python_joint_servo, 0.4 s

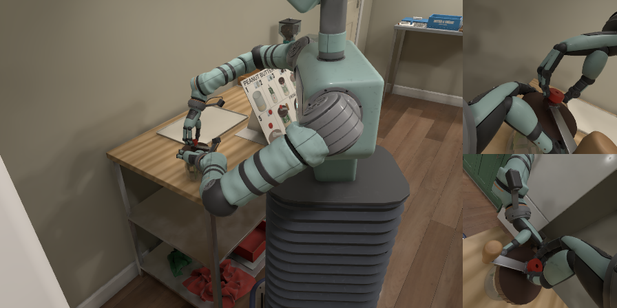R joints 42 69 -50 113 97 -57 -1, 426 -209 148, -1 -1 -100, 48 88 -1, 20, tips 13 23 104, 20 55 105, 6 55 105. L joints 54 12 -84 81 141 37 -22, 426 -201 104, 0 -93 -37, -100 0 -1, 81, tips 13 17 100, 19 -92 102, 4 -92 104. Torso joints 317. Base. Camera 185 883 779, 8 -84 -53, -100 -7 -4
right.servo_j([0.729, 1.208, -0.873, 1.972, 1.700, -0.996, -0.012])
right.gripper.move(0.020)
right.move_thumb(0.013, 0.023, 0.104)
right.move_index(0.020, 0.055, 0.105)
right.move_middle(0.006, 0.055, 0.105)
left.servo_j([0.948, 0.210, -1.468, 1.413, 2.456, 0.645, -0.386])
left.gripper.move(0.081)
left.move_thumb(0.013, 0.017, 0.100)
left.move_index(0.019, -0.092, 0.102)
left.move_middle(0.004, -0.092, 0.104)
torso.move(0.317)
base.move(0.000, 0.000, 0.000)

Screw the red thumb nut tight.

right.servo_j([0.657, 1.101, -0.854, 2.217, 1.028, -1.485, 1.493])
right.gripper.move(0.005)
right.move_thumb(0.015, 0.039, 0.099)
right.move_index(0.019, 0.048, 0.103)
right.move_middle(0.005, 0.048, 0.102)
left.servo_j([0.952, 0.211, -1.471, 1.411, 2.470, 0.643, -0.384])
left.move_thumb(0.012, 0.012, 0.101)
left.move_index(0.016, -0.079, 0.105)
left.move_middle(0.004, -0.083, 0.106)
base.move(0.000, 0.000, -0.001)
